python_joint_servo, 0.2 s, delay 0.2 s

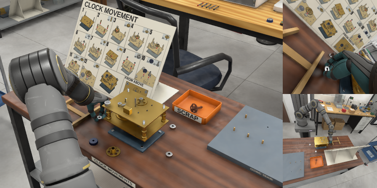R joints -68 41 -19 92 -35 36 90, 435 356 14, 0 0 -100, 99 -14 0, 10, tips 12 28 105, 21 51 106, 5 51 105. Torso joints 531. Base. Camera -143 -296 702, 63 52 -57, 63 -78 -1
arm.servo_j([-1.183, 0.717, -0.334, 1.604, -0.618, 0.633, 1.567])
arm.gripper.move(0.010)
arm.move_thumb(0.012, 0.028, 0.105)
arm.move_index(0.021, 0.051, 0.106)
arm.move_middle(0.005, 0.051, 0.105)
torso.move(0.531)
base.move(0.000, 0.000, 0.000)

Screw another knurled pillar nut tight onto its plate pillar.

arm.servo_j([-1.098, 0.553, -0.271, 1.697, -0.643, 0.535, 1.304])
arm.gripper.move(0.000)
arm.move_thumb(0.013, 0.041, 0.102)
arm.move_index(0.019, 0.043, 0.103)
arm.move_middle(0.005, 0.046, 0.103)
